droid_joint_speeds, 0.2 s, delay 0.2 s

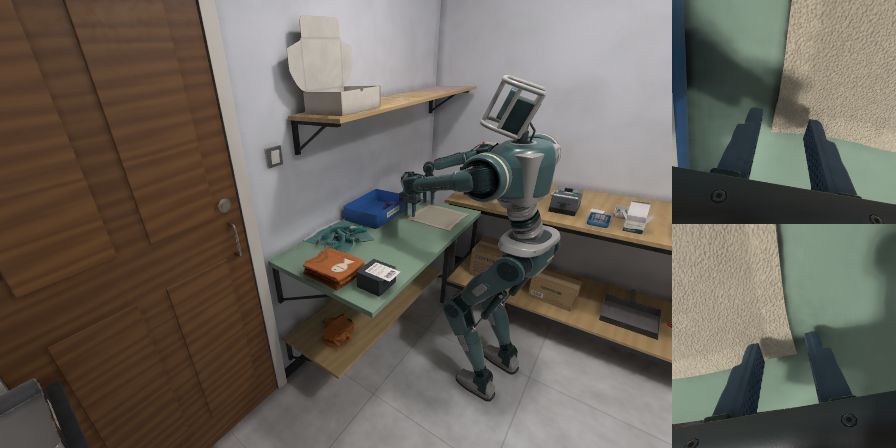R joints 79 20 -100 55 90 -76 -64, 575 -165 32, -5 -2 -100, 98 17 -5, 36. L joints 74 9 -90 58 80 -81 -30, 538 45 32, -6 0 -100, -98 -17 6, 36. Torso joints 391. Base. Camera -563 1365 806, 73 -53 -43, -61 -79 -7

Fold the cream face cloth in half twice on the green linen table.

[-0.01, -0.02, 0.00, -0.04, 0.00, 0.00, -0.02, 0.67, -0.01, -0.01, 0.00, -0.03, 0.00, 0.01, -0.02, 0.67, -0.001, 0.000, 0.000, 0.00]
